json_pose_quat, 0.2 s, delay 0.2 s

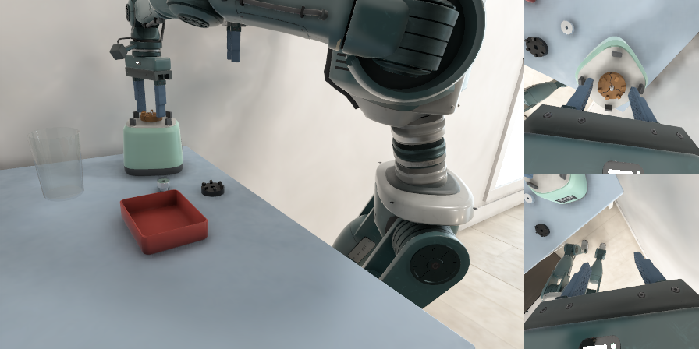R 417 -195 266, 0 0 -100, 40 -92 0, 77. L 565 -10 147, 0 0 -100, 90 -44 0, 64. Base. Camera 142 780 330, 17 -91 -37, -98 -20 4
{"right": {"position": [0.417, -0.195, 0.266], "rotation": [0.000, -0.979, -0.205, -0.002], "gripper": 0.077}, "left": {"position": [0.565, -0.010, 0.147], "rotation": [0.002, -0.849, -0.528, 0.002], "gripper": 0.064}, "base": [0.000, 0.000, 0.000]}

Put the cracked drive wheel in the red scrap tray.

{"right": {"position": [0.416, -0.195, 0.266]}, "left": {"position": [0.564, -0.010, 0.135]}}
